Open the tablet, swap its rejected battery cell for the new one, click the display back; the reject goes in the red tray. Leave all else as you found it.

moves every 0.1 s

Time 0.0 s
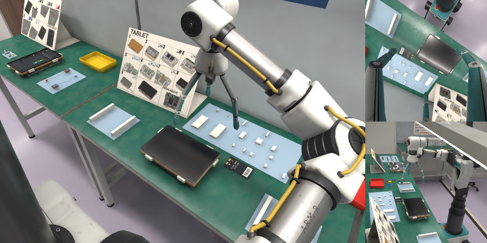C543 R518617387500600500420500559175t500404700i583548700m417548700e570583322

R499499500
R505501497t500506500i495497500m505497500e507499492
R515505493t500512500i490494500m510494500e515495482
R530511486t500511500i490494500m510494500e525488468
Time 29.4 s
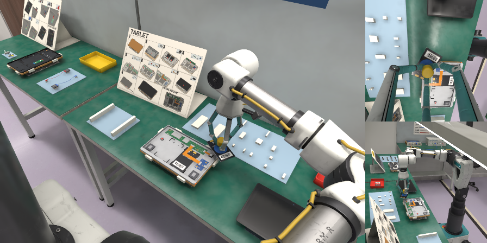C543 R531654388495600496408493461007t500492698i509507698m492506697e579594312

R461499506501524499500t502533484i446472460
R461499506501524500500t502533484
R461499506501524500500t502533484
R461499506500524501500t502533485
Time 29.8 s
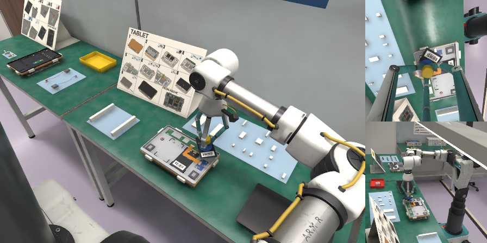C543 R519654391494600498401494487007t500492697i509507698m492506697e575594317

R461499506500524501500t502533485
R462498506500524501500t502533484e485497517
R462499506500523501500t502533484m548476470e484496517
R463499506500523500500t502533484
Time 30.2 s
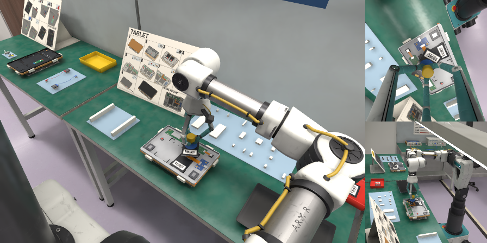C543 R506654393493600500401493515007t500492697i509507698m492506697e569593323

R465500506500523500500t502533485
R468501505500524501500t502533485
R470506505500524501500t502533484
R471512504500523501500t502533484
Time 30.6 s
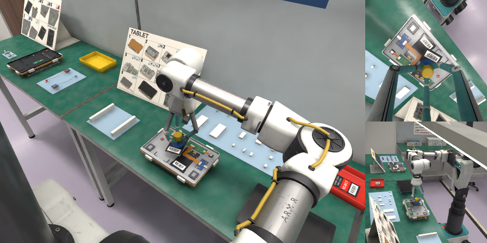C543 R496655395493600501409493541007t500492697i509507698m492506697e564592328

R474517504500521501500t502533485
R481519502500517501500t502533485
R489515501501512501500t502533485
R495508500t502533485
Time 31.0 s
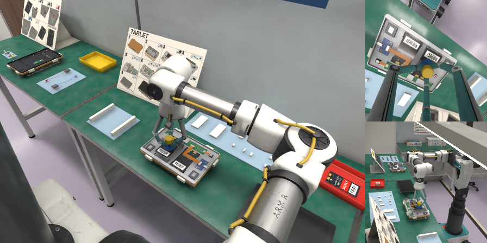C543 R489661396492600503420492559007t500492698i509507698m492506697e561596331

Rt502533485
Rt502533485
Rt502533485
Rt502533485i446471460m548476471
R499500499500500499500t502533485
R499501499t502533485
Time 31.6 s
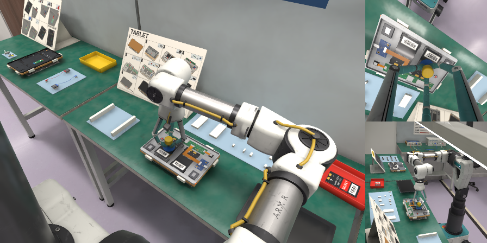C543 R489662396492600504421492561007t500492698i509507698m492506697e561596331

R499503499t502533485
R499504499t502533485
R499505499t502533485
R499505499t502533485
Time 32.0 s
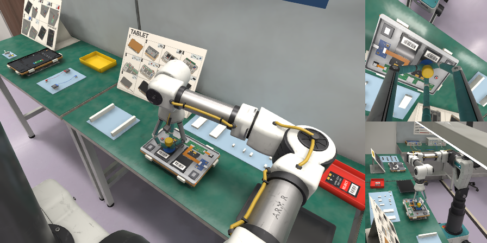C543 R489663396493600504421492561007t500492698i509507698m492506697e561597331

R499506500t502533485
R499506500t502533485
R499506500501500499500t502533485
R497505497506500494500t502533485m547477471
